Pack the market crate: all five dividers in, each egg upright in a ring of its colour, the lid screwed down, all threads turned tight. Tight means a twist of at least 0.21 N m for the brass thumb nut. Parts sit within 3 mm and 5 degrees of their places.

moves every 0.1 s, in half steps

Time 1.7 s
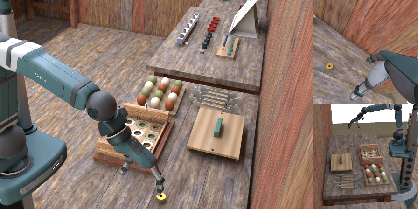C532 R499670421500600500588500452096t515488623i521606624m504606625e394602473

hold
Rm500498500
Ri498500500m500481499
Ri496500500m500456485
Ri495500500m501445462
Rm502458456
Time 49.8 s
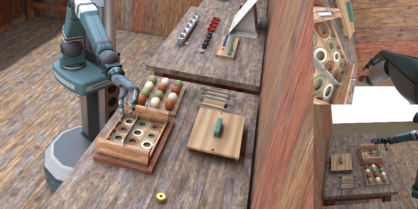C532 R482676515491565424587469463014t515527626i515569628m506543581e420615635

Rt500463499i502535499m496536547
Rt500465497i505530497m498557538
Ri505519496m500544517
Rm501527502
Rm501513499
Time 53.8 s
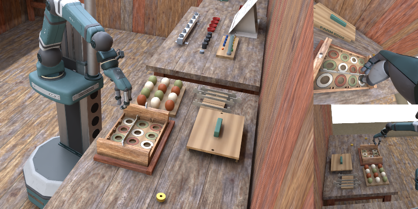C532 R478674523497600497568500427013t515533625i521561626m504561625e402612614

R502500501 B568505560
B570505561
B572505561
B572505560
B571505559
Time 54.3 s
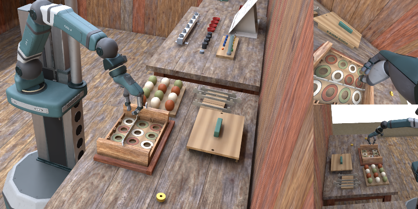C532 R489674515497600496583500444013t515533625i521561626m504561625e394612586

B569505558
B566504553
B561504549
B556503546
R499500502 B550503542
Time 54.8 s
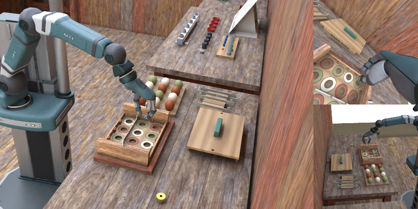C532 R499675509498600496592500462013t515533625i521561626m504561625e392612559

B544502536
B537502530
R500498500 B529502523
B521501517
R498500499 B512501508
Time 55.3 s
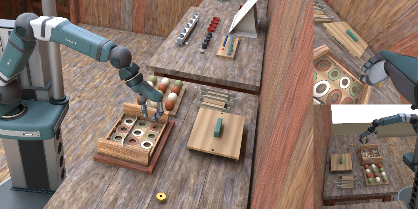C532 R504674506498600496596500471013t515533625i521561626m504561625e393612545

R498500499
hold
hold
hold
hold
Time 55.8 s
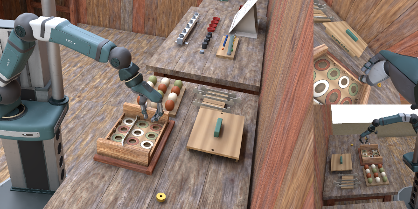C532 R504675506499600496596500471013t515533625i521561626m504561625e393612544

hold
hold
hold
R482506509 B500500500
R460512521
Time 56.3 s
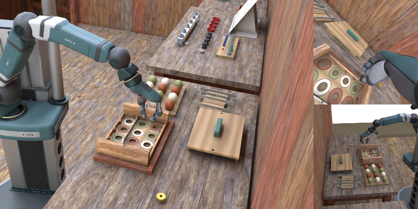C532 R501676507499600496596500471013t515533625i521561626m504561625e392611544

R437518533
R427528541503500499500
R431542538
R443550532
R462558521
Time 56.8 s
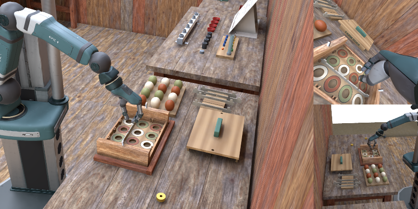C532 R485686516499600497596500471013t515533625i521561626m504561625e378605550

R478560512
R489550505
R496534502
R500516500
R500506500
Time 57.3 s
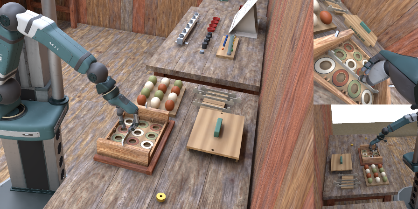C532 R483695517499600497596500471013t515533625i521561626m504561625e379606550

hold
hold
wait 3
R500510500
R498522499
R498528499
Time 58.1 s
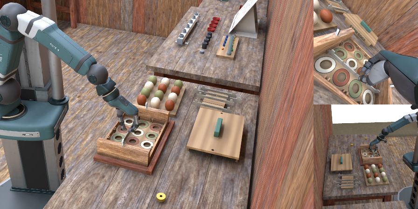C532 R483698517499600497596500471013t515533625i521561626m504561625e380606550

R498524499
R500520500
R500516500
R500510500
hold
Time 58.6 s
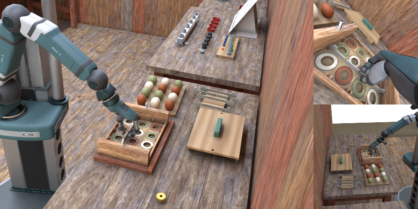C532 R483702517499600497596500471013t515533625i521561626m504561625e382607549

hold
Rt500506500i500494500m500495500
hold
Rt500506500i500493499m500495500
Rt500505500i500493499m500495500
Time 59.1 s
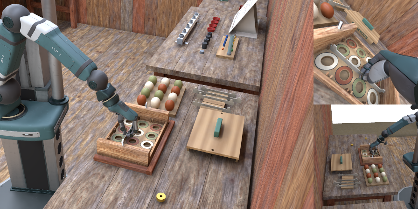C532 R483703517499600497596500471002t515538625i521555626m504556625e382607549

Rt500505500m500495500
Rt500502500i500499500m500498500
R500498500t500506498i500497499m500500499
R500490500t501510496i499495497m500499498
R500480500t501512495i499492497m500497498
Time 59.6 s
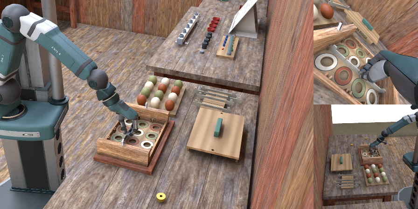C532 R483701517499600497596500471000t515540625i521554626m504555625e381606549

R499474502t501511496
R500472500
R498468499
R500462500i500492497
R500458500
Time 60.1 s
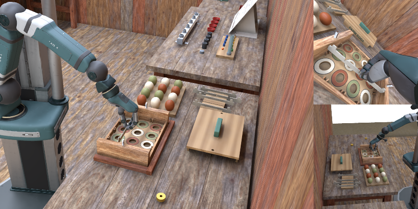C532 R483692517499600497596500471000t515540624i521553626m504555625e378605550

R500458500
R500464500
R497472501
R500484500
R500494500
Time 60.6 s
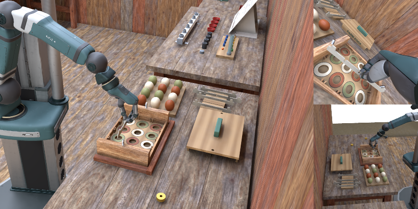C532 R483685517499600497596500471000t515540624i521553626m504555625e375604551

R500500500
hold
hold
R518500495499502494500
R537502488499502490500
R552502484501504488500
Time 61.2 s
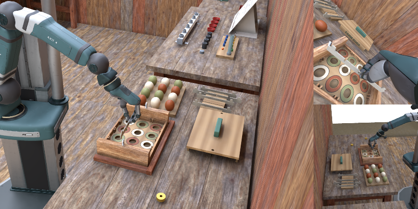C532 R486685516502600497595497470000t515540624i521553626m504555625e378605550

R554502483501504488500
R544500488501504488500
R530500491499502490500
R513500494
R504500498
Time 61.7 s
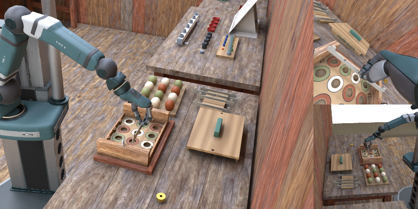C532 R497686513510599496594489468000t515540624i521553626m504555625e384607548

hold
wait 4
R499502502
R499506502502502501500
R499510502
R499512502
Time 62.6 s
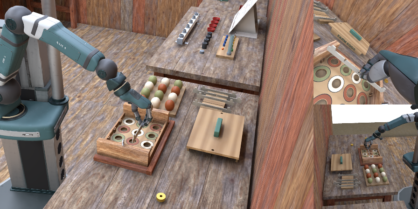C532 R497687513510599497594490467000t515540624i521553626m504555625e384608548

R500510500
R499510497
R498510496
R498510499
R500510500
